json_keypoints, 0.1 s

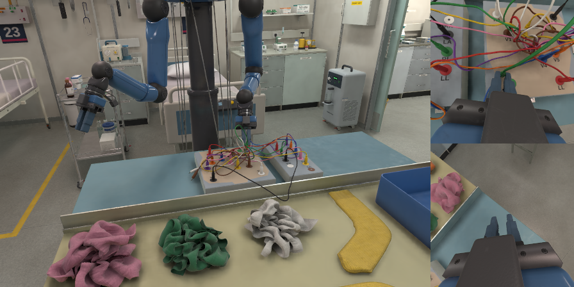R 432 -530 254, 45 -40 -80, -66 -75 0, 21. L 368 111 81, 63 -14 -77, -22 -98 0, 10. Base. Camera 1483 -239 630, -89 17 -42, 20 98 -3
{"right": {"points": [378.2, -482.4, 350.1, 445.4, -515.2, 254.1, 418.3, -545.7, 254.2]}, "left": {"points": [292.7, 128.2, 172.9, 364.6, 96.8, 80.9, 371.1, 126.0, 80.9]}, "base": [0.0, 0.0, 0.000]}

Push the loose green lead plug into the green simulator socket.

{"right": {"points": [378.6, -482.4, 350.0, 445.8, -515.1, 254.0, 418.7, -545.7, 254.1]}, "left": {"points": [300.4, 134.6, 173.8, 373.6, 108.3, 81.7, 377.9, 127.9, 81.8]}, "base": [0.1, 0.2, 0.000]}
